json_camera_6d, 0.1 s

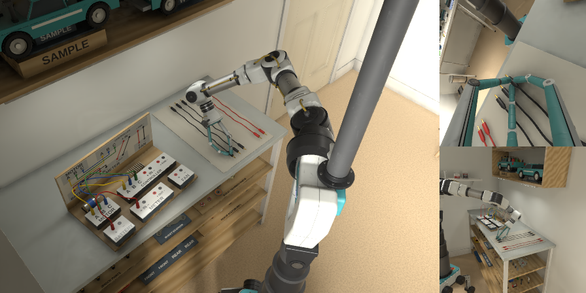R 42 25 1739, 43 88 21, -52 5 85, 8, tips 0 -11 198, 9 3 197, -10 3 198. Base. Camera 2107, 4 -68 -73
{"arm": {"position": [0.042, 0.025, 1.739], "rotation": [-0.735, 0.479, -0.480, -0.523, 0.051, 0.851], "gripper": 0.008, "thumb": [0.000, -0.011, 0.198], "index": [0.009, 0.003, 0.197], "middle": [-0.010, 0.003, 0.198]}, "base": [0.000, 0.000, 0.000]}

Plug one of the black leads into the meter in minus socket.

{"arm": {"position": [0.050, 0.026, 1.728], "rotation": [-0.735, 0.476, -0.483, -0.540, 0.021, 0.842], "gripper": 0.000, "thumb": [0.000, -0.009, 0.198], "index": [-0.004, 0.000, 0.192], "middle": [0.003, 0.001, 0.192]}, "base": [0.000, 0.000, 0.000]}
